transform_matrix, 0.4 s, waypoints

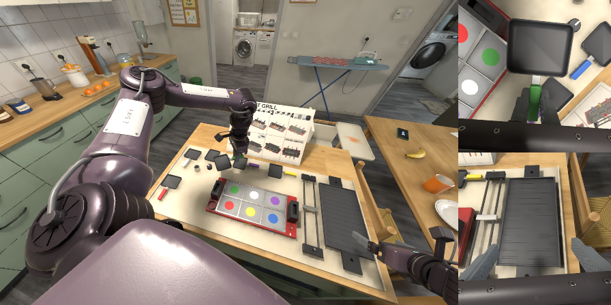R 493 -235 144, 58 27 -77, 42 -91 0, 110. L 518 309 135, -4 3 -100, 59 81 0, 15. Base. Head 37 46. Camera 120 49 665, 55 42 -72, 60 -80 0
right matrix: 0.696 0.421 0.582 0.493 0.323 -0.907 0.270 -0.235 0.642 0.000 -0.767 0.144; gripper: 0.110
left matrix: -0.805 0.592 -0.039 0.518 0.592 0.806 0.033 0.309 0.051 0.003 -0.999 0.135; gripper: 0.015
base: 0.000 0.000 0.000
head: 0.645 0.804

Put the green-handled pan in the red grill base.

right matrix: 0.696 0.421 0.583 0.492 0.323 -0.907 0.270 -0.236 0.642 0.000 -0.767 0.145
left matrix: -0.997 -0.062 -0.039 0.501 -0.062 0.998 -0.007 0.286 0.039 -0.004 -0.999 0.134; gripper: 0.000
